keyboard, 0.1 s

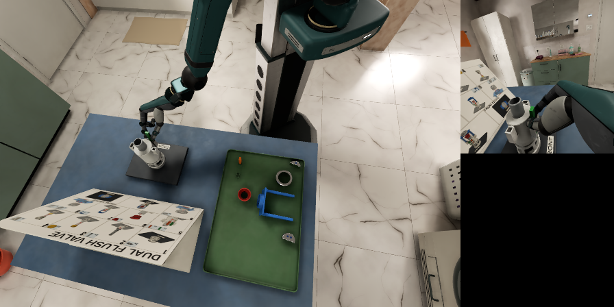R -306 589 332, -27 62 -74, -95 -5 31, 1, tips 15 34 124, 16 57 126, 6 44 70. Base. Camera 1582, -7 91 40, 100 7 0

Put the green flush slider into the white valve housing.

> f1 s1 k1 j1 x1
